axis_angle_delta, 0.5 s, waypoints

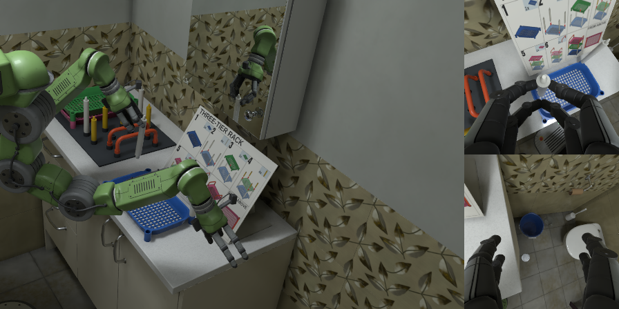R 389 -639 142, 28 -41 -86, -40 -87 29, 126, tips 18 -74 147, 18 74 147, -18 74 147, -18 -74 147. L 509 -135 258, 43 -33 -84, -61 -79 0, 13, tips 18 16 145, 18 -13 145, -18 -5 145, -18 5 145. Base. Camera -521 -1215 1142, 70 47 -54, 62 -77 14

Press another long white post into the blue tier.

right position: 0.0 0.0 0.0; index: 0.0 0.0 0.0; middle: 0.0 0.0 0.0
left position: -7.5 -10.1 -2.2; rotation: -0.09 -0.04 -1.00 12.6; gripper: 0.0; thumb: 0.0 -2.2 -1.0; index: 0.0 3.1 -1.8; middle: 0.0 3.1 -2.1; ring: 0.0 -3.2 -2.1
base: 0.0 0.0 0.0
